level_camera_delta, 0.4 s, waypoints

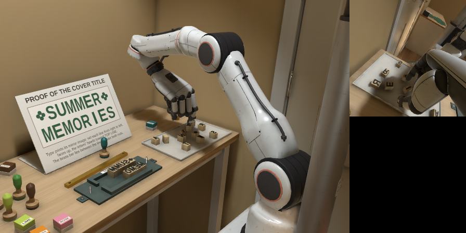R 50 503 1247, 14 98 13, 80 -4 -60, 28, tips 21 32 176, 22 101 178, 9 62 105, -14 58 93, -30 56 84. Base. Camera 571, 2 37 93, 100 -5 0

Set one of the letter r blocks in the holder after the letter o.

R540509567504500497501t500500500i500500500m500500500r500500499l500500499 B500500500
